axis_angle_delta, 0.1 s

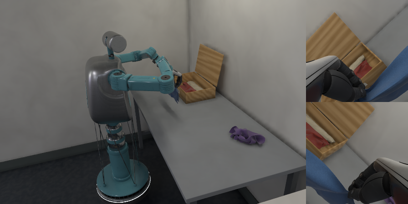R 484 -119 252, -2 0 -100, 100 1 -2, 0, tips 16 41 125, 22 51 126, 6 48 125. L 484 130 253, -2 0 -100, -100 -1 2, 0, tips 16 -40 125, 20 -51 125, 6 -48 125. Base. Camera -91 -1696 963, 22 87 -44, 96 -28 -8

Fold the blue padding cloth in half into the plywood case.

right position: 0.0 -0.2 0.0; rotation: 0.98 0.12 0.16 0.1; gripper: 0.0; thumb: 0.3 3.1 -1.5; index: -0.3 -2.1 -1.0; middle: -0.1 -0.8 -0.5
left position: 0.0 -0.1 0.0; rotation: 1.00 0.02 -0.02 0.1; gripper: 0.0; thumb: 0.4 -3.0 -1.4; index: -0.1 1.8 -0.9; middle: -0.1 0.9 -0.5
base: 0.0 1.5 0.0
